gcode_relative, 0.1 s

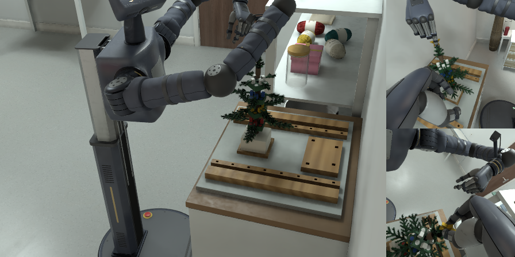R 472 48 433, -3 7 -100, -55 83 7, 0, tips 16 38 124, 17 56 126, 7 45 63, -10 43 56, -22 41 51. L 358 219 402, -34 -25 -91, -59 81 0, 16, tips 15 -25 124, 15 -69 126, 6 -43 74, -10 -41 66, -22 -40 60. Base. Camera 559 -1404 1100, -19 81 -56, 98 19 -5

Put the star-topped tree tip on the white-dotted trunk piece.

T1 G91 G1 X0.1 Y0.2 Z-2.1 A0.0 B0.0 C0.0 S0.3
T2 G91 G1 X0.0 Y0.0 Z0.0 A0.0 B0.0 C0.0 S16.4
